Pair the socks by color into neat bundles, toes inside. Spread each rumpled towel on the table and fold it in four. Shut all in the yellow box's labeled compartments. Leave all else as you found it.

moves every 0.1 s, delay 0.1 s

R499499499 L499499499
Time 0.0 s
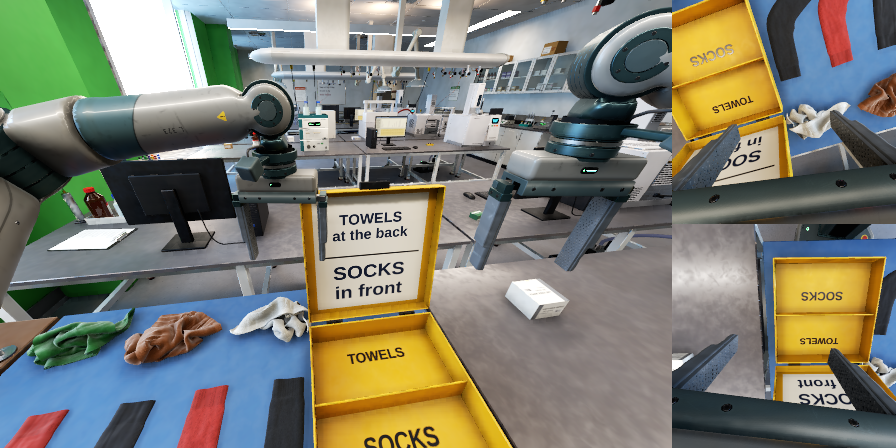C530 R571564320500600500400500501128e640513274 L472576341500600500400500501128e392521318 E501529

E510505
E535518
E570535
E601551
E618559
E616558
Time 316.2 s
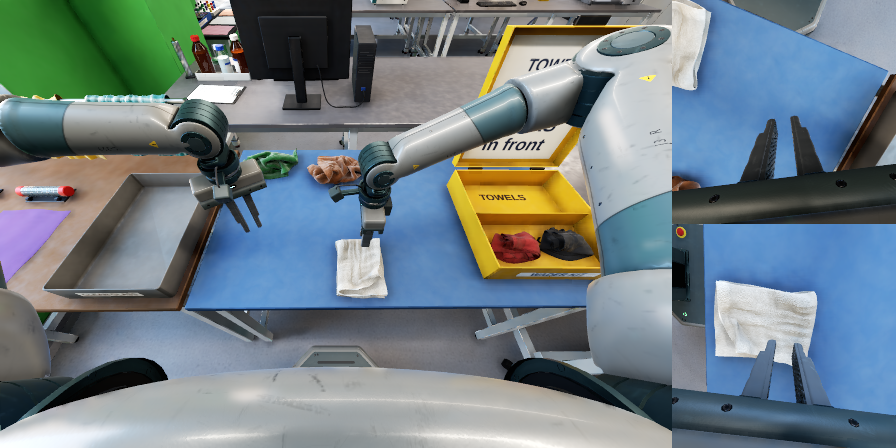C555 R517642331500600500500500600024e594538333 L443623329500600500413500450020e362547307 E500554

R501506516497500501500
R501511524494500501500
R501516526493500500500
R500521521493500500500
R500525515493500500500
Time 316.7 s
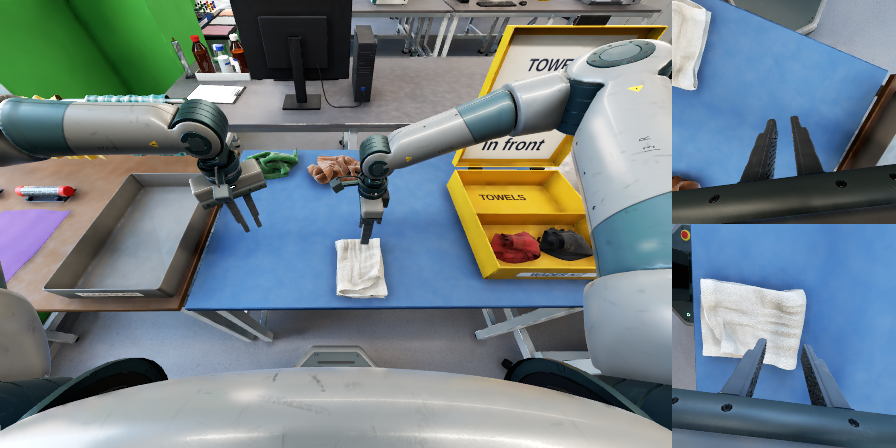C555 R517648340500600492500508600050e594544334 L443623329500600500413500450020e362547307 E500554

R500528507
R501530503
R501529500e493519503
R501525499
R500517499
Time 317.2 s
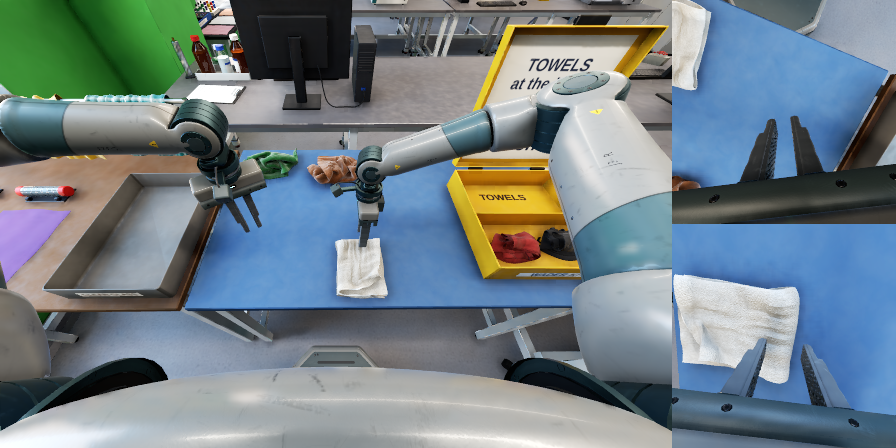C555 R517659342500599488500512599050e591552335 L443622329500600500413500450020e362547307 E500554

hold
hold
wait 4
R501500499
R501501499
R501502499
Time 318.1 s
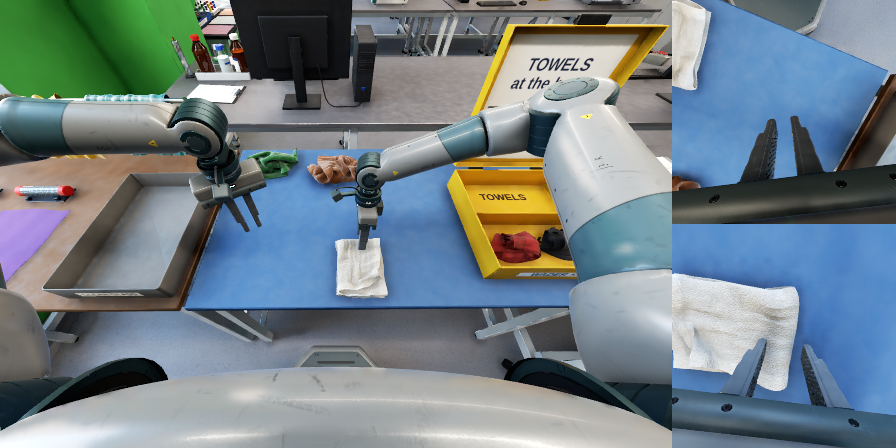C555 R517662342500599488500512599050e591554335 L443622329500600500413500450020e362547307 E500554

R501502499
hold
R500501499
R500501499
R500502498
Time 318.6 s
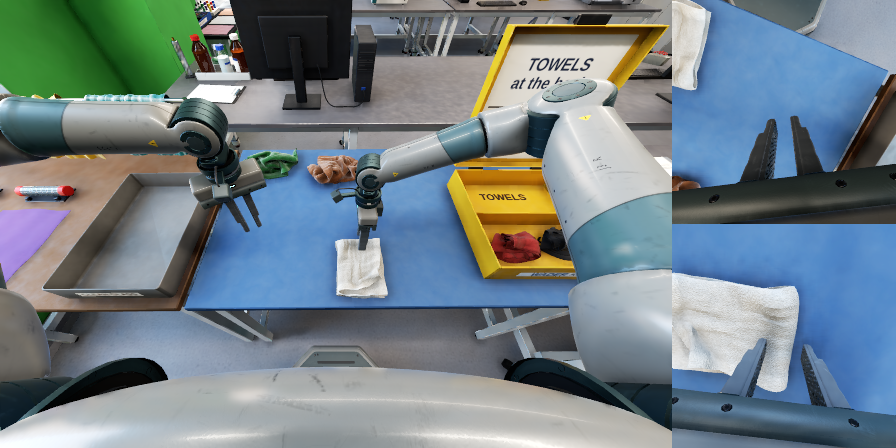C555 R517663342500599488500512599050e591554335 L443622329500600500413500450020e362547307 E500554

R501502498
R501502498
hold
R500501499
R500501499
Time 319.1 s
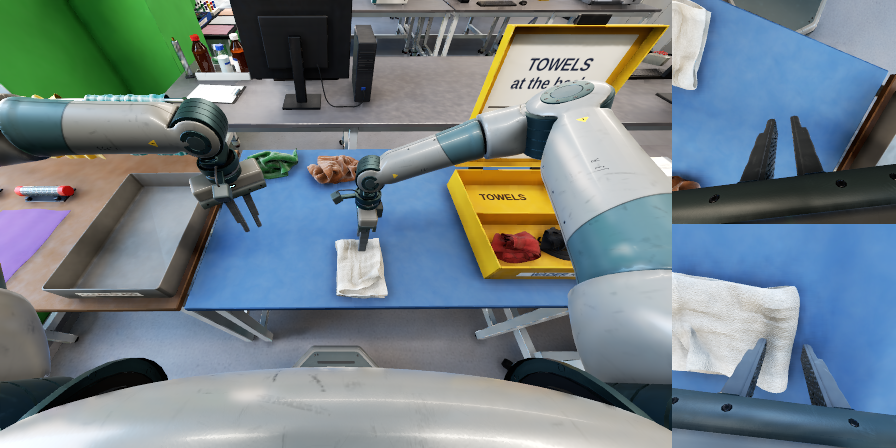C555 R517664342500599488500512599050e591555335 L443622329500600500413500450020e362547307 E500554

hold
R501501499
R501501499
hold
hold
hold
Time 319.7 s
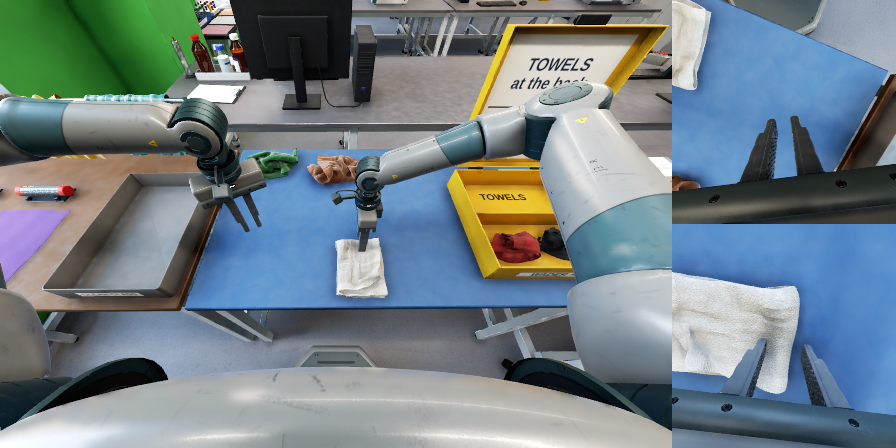C555 R517664342500599488500512599050e590555335 L443622329500600500413500450020e362547307 E500554

R500500499500500500492
hold
R500500499500500500492
R501500499500500500492
R501501500500500500492
R501501500501500500492
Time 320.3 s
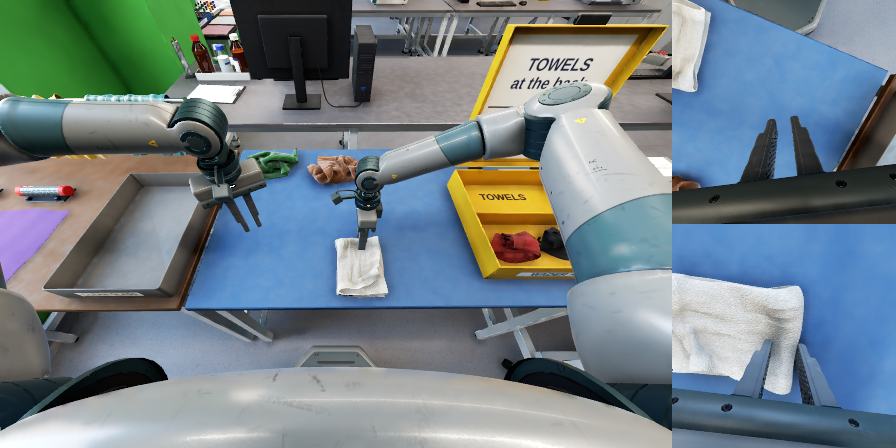C555 R517664342500599487500513599030e590556335 L443622329500600500413500450020e362547307 E500554

R501501500501500500492
R501502499
R501502499500500500492
hold
R501502498500500500493
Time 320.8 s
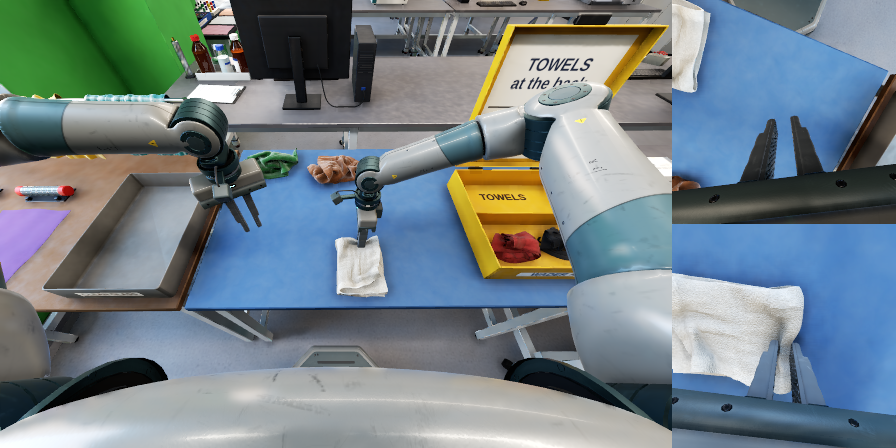C555 R517664342500599488500512599017e590556335 L443622329500600500413500450020e362547308 E500554

hold
R501502498500500500494
hold
R501503498
hold
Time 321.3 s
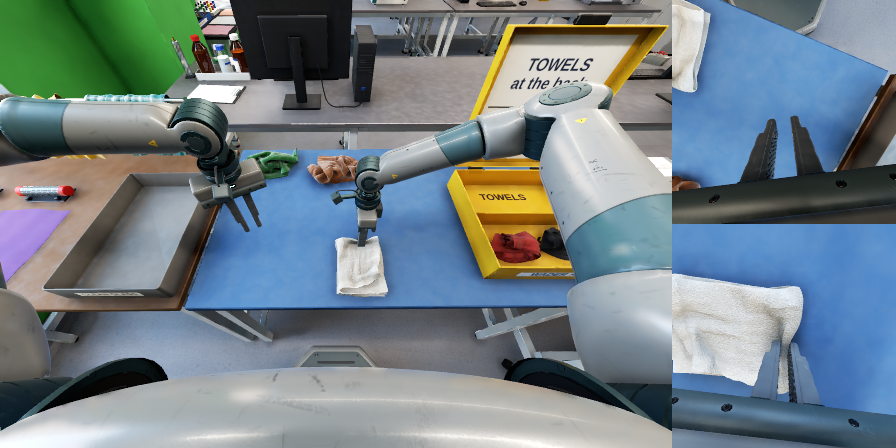C555 R517664342500599488500512599011e590556335 L443622329500600500413500450020e362547308 E500554

R501503498500500500495
R501502498
hold
hold
hold
hold
R501502498
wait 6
R501495497501500500500
R501490496503500500500
R501484494504500500500
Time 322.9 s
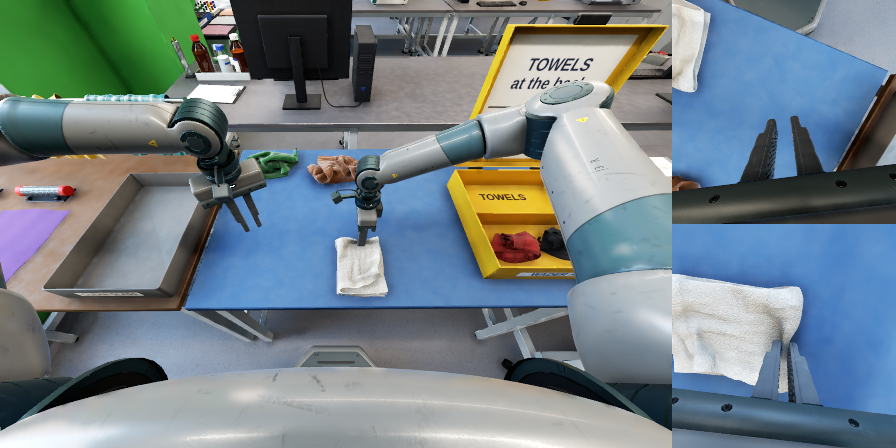C555 R517662342500599489500511599010e591554335 L443622329500600500413500450020e362547307 E500554

R501481494505500500496
R501476494505500500500
R501474493505500499500
R501472492505500499500
R501470490505500499500
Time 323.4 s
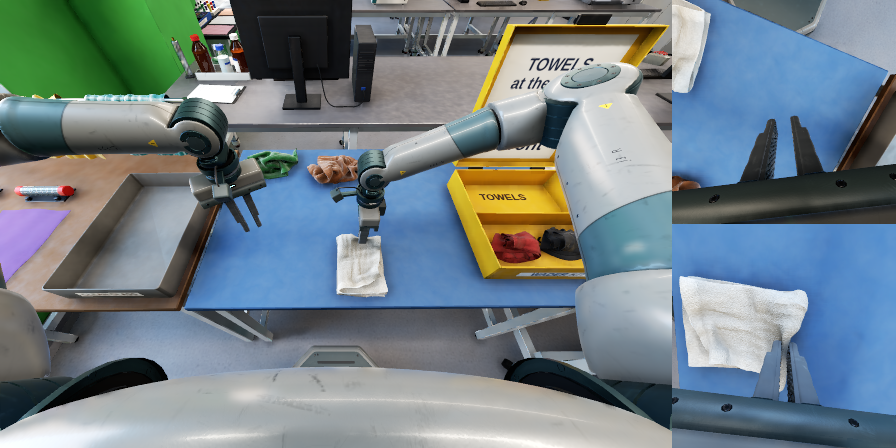C555 R517653339500600496500504600009e593547334 L443622329500600500413500450020e362547307 E500554

R501468487504500500500e504475496
R501466485
R500464481
R500464479
R500464478
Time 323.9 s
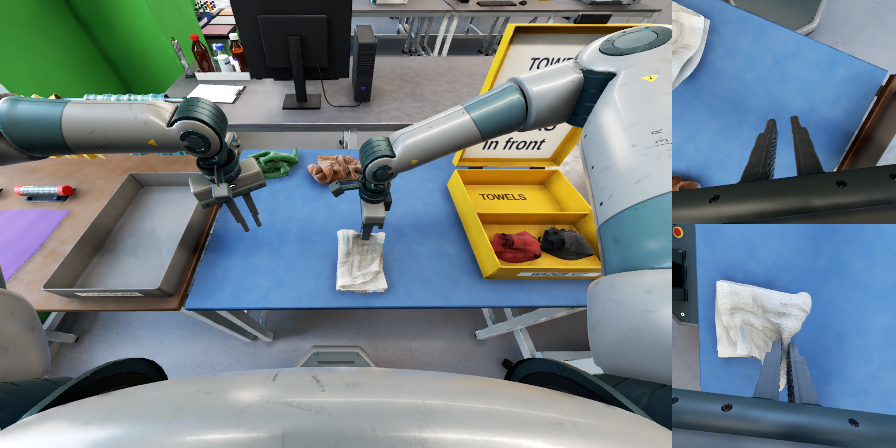C555 R517639333500600500500500600009e595536332 L443622329500600500413500450020e362547307 E500554

R501464479
R501464482e503475493
R501464487e503473492
R501466492e503476492
R502468497
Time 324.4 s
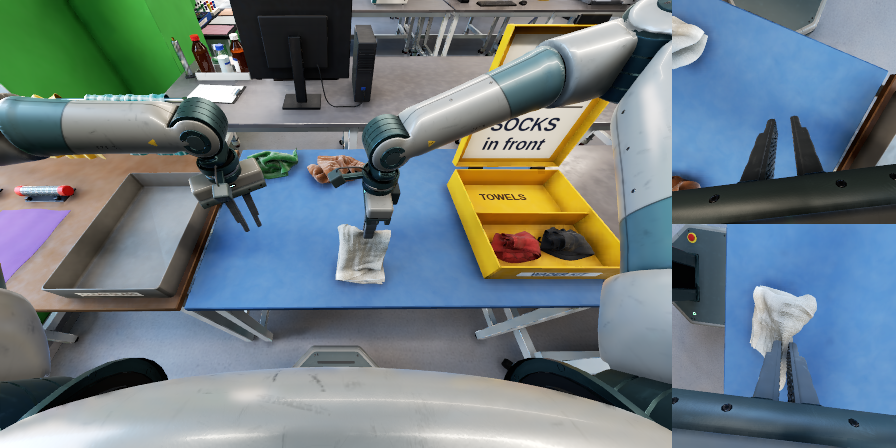C555 R518624327500600500500500600009e596526329 L443622329500600500413500450020e362547307 E500554

R504470499
R506471501
R507473502
R507475503
R506477504
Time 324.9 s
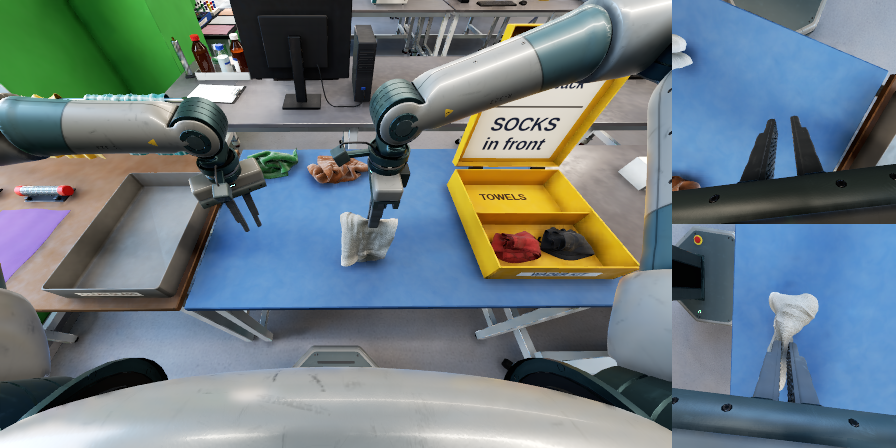C555 R520613327500600499500501600009e600519325 L443622329500600500413500450020e362547307 E500554

R506480505
R505486504
hold
hold
hold
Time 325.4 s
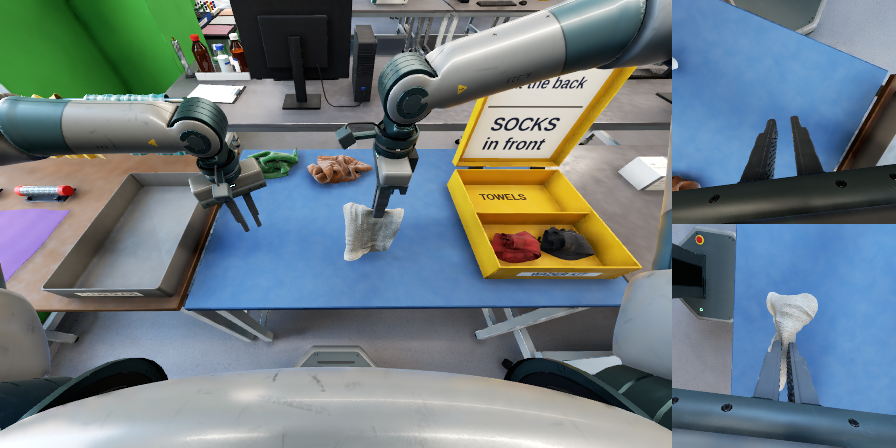C555 R521608329500600499500501600009e602517323 L443622329500600500413500450020e362547307 E500554

R500499499
R500499499501500500500
hold
hold
hold
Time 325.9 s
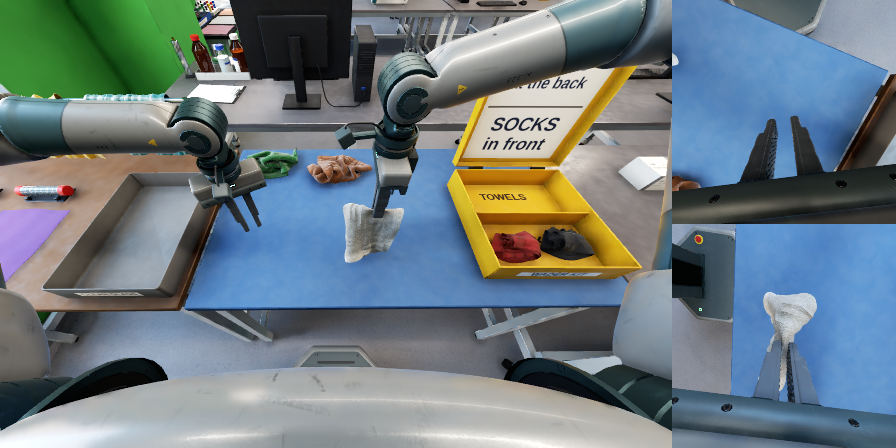C555 R521608329500600500500500600009e602517323 L443622329500600500413500450020e362547307 E500554

hold
hold
hold
hold
hold
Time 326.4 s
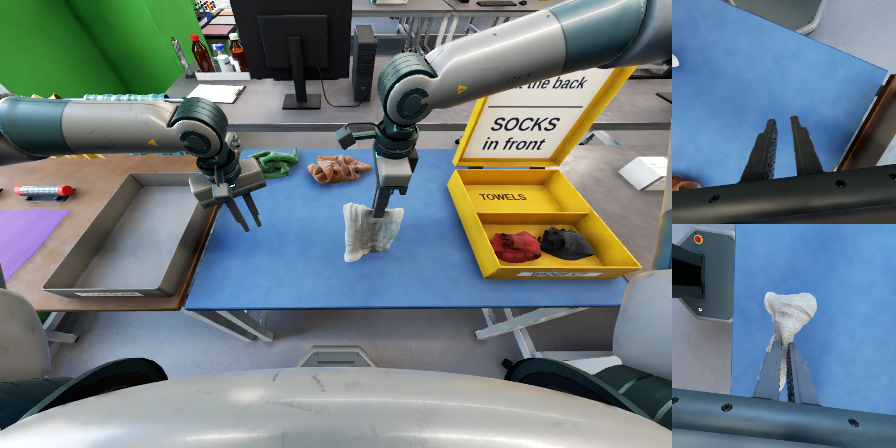C555 R521608329500600500500500600009e602517323 L443622329500600500413500450020e362547307 E500554

hold
hold
hold
hold
hold
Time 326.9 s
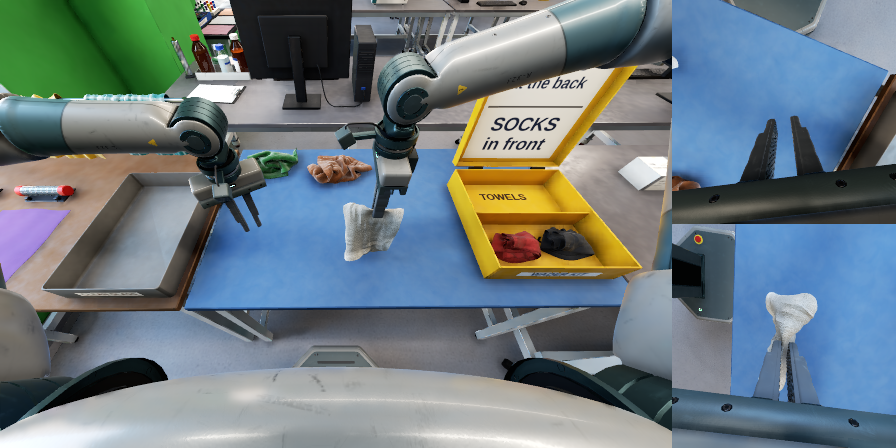C555 R521608329500600500500500600009e602517323 L443622329500600500413500450020e362547307 E500554

hold
hold
hold
hold
hold
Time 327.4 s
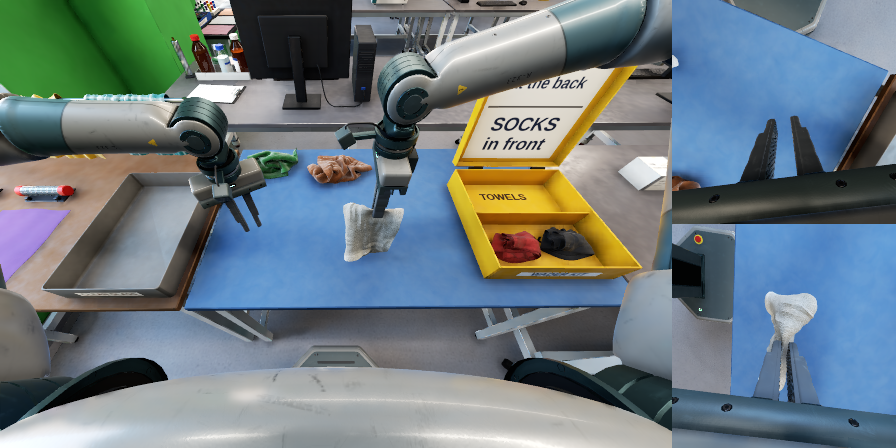C555 R521608329500600500500500600009e602517323 L443622329500600500413500450020e362547307 E500554

hold
hold
hold
hold
hold
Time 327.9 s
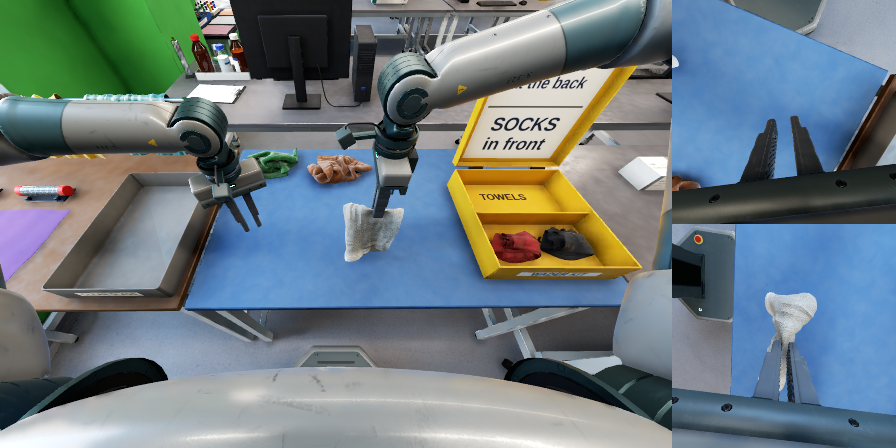C555 R521608329500600500500500600009e602517323 L443622329500600500413500450020e362547307 E500554

hold
hold
hold
hold
hold
hold
